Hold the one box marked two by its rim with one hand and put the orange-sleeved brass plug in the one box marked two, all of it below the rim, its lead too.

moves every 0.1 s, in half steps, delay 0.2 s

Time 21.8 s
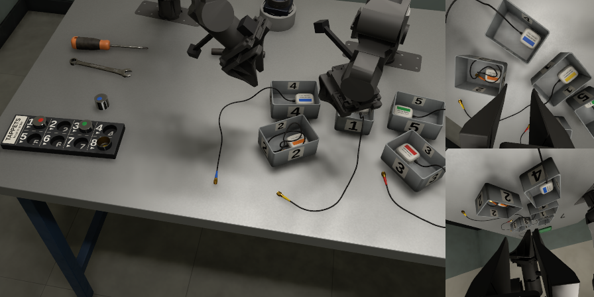C551 R521676436577560479530496595040 L556689432486598511593510534040

hold
hold
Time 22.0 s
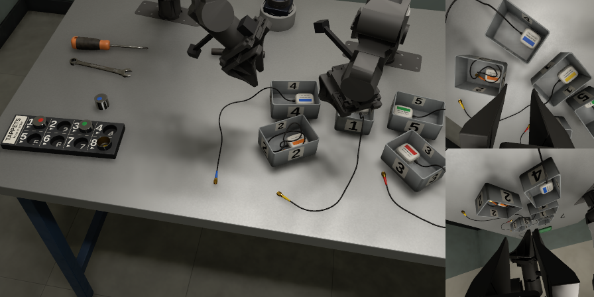C551 R521676436577560479530496595040 L556689432486598511593510534040

hold
hold
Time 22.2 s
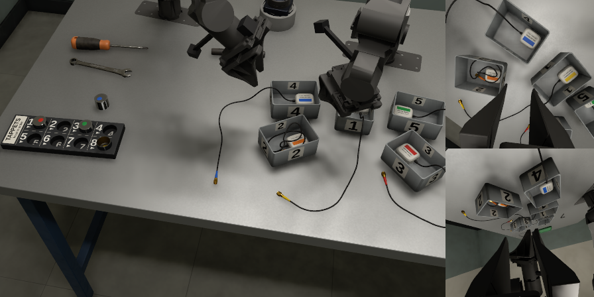C551 R521676436577560479530496595040 L556689432486598511593510534040

done
